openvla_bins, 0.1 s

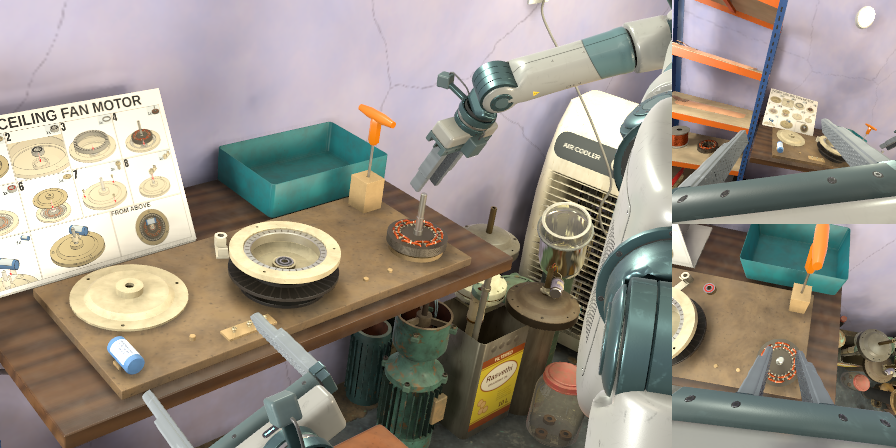R 173 -83 1742, -39 58 71, 74 -26 62, 40. L -134 150 969, -54 -39 75, 78 -56 28, 128. Base. Camera 920, 10 -87 -48

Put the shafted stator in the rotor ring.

127 134 131 128 128 128 79 128 128 128 128 128 128 255 128 128 128
